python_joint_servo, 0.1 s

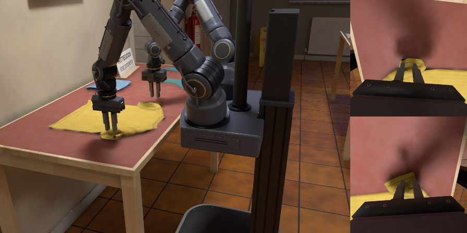R joints 12 36 14 116 -47 40 -51, 408 -207 851, -1 0 -100, -100 0 1, 21. L joints -10 37 -12 113 -24 33 -69, 420 197 851, 0 0 -100, 100 -1 0, 20. Torso joints 521. Base. Camera -196 1183 1364, 31 -87 -38, -94 -33 -2
right.servo_j([0.214, 0.628, 0.246, 2.017, -0.826, 0.693, -0.883])
right.gripper.move(0.021)
left.servo_j([-0.176, 0.652, -0.205, 1.973, -0.424, 0.574, -1.202])
left.gripper.move(0.020)
torso.move(0.521)
base.move(0.000, 0.000, 0.000)

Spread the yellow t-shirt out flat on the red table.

right.servo_j([0.210, 0.654, 0.223, 2.032, -0.873, 0.647, -0.843])
right.gripper.move(0.014)
left.servo_j([-0.170, 0.682, -0.213, 1.981, -0.433, 0.534, -1.194])
left.gripper.move(0.014)
torso.move(0.522)
